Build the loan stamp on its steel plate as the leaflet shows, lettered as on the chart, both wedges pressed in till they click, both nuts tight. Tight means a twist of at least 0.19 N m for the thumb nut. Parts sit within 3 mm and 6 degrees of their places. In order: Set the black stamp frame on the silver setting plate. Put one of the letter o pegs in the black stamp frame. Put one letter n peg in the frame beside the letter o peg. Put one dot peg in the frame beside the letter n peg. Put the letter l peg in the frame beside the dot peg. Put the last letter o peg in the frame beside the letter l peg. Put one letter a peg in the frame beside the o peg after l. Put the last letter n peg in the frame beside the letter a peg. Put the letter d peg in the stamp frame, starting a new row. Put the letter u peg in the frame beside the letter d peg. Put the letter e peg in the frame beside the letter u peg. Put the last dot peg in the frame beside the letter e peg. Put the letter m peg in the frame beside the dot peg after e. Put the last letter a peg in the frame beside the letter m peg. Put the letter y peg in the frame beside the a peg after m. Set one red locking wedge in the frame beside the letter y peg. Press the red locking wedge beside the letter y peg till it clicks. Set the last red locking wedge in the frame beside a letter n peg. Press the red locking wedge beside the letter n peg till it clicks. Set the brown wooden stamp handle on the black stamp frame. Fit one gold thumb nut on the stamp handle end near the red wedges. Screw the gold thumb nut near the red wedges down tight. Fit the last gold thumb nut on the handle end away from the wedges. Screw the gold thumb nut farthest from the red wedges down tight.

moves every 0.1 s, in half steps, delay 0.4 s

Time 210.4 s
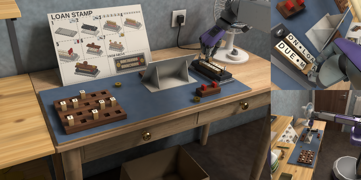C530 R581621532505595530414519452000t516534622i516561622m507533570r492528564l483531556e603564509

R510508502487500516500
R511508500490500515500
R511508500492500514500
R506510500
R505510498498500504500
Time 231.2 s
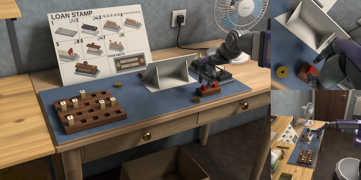C530 R566627482500600500457500590010t515527622i516569623m506536587r491532578l482532571e589571435

Rt500503500i500497500
Rt500504500i500495499
Rt500504500
Rt500504500
Rt500504500i500501500
Rt500504500i500502501
Rt500504500
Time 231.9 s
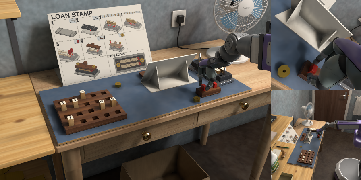C530 R566629482500600500457500590007t515529622i516566623m506536587r491532578l482532571e589572435

Rt500504500
Rt500499500i500496499
Ri501495499
Rt500504498i500496499r500500499
Rt501513496i501493499m500499497r500499496l501500497
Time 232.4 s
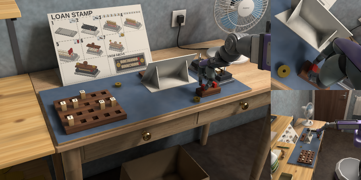C530 R566629482500600500457500590002t515535622i516566623m506536587r491532578l482532571e589572435

Rt502518493i501488497m500498496l502499496
Rt502516494i502486497m500498496r500499496
Rt501513495i502485497m500498496r500499496l502499496
Rm501498496r500499496l501499496
Rm501499496r500499496l501499496
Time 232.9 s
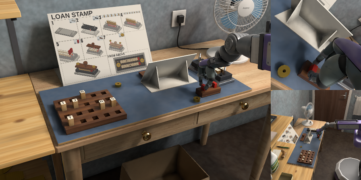C530 R566629482500600500457500590000t515535622i516565622m506536586r491531577l482532570e589572435

Rt502514495m500499496r500499496l501500496
Rm500499496r500499496l501500497
R502492501m500499496r500499496l501500497
R502464501t502515494m500499496r500499496
R502436505498504499500i502488497m500499496r500500496l500501498
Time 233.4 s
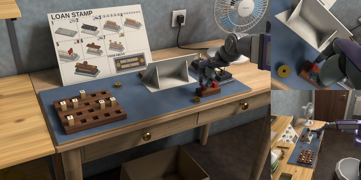C530 R566629482500600500457500590000t515536622i516564622m507533580r492530572l483530563e589572435

R506432517497518501500
R509450532497532501500i502487497m500500497r500500497l500501499
R512472546497540501500
R513486553497542501500
R513492557496542500500
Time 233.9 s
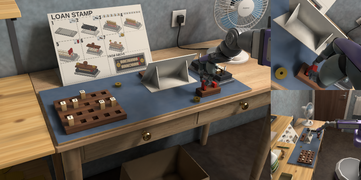C530 R566622482500600500458500591000t515536622i516563622m507532573r492528567l483530558e589567435

R513494557496542500500
R515496558497542501500
R515494558497542501500
R515494558497540501500
R513494557496540498500
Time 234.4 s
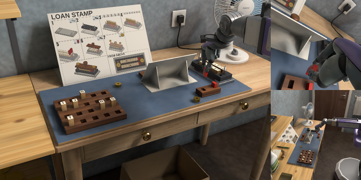C530 R569615494498600496492504600000t515537621i516564623m507532571r492528565l483531557e583561447

R514496555496540498500
R514494555497542501500
R516494556497542501500
R516494556497540501500
R513494557496540498500
